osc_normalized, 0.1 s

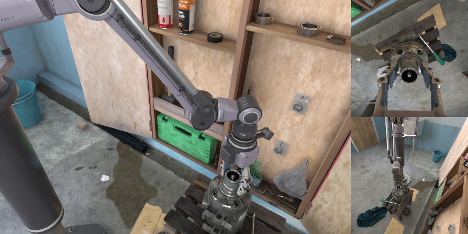R 575 -93 633, 1 0 -100, 36 -93 0, 56. Camera 364 -499 1197, 10 77 -63, 99 -14 0

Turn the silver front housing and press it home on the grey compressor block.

[0.000, 0.000, 0.000, 0.000, 0.000, 0.000, -0.05]
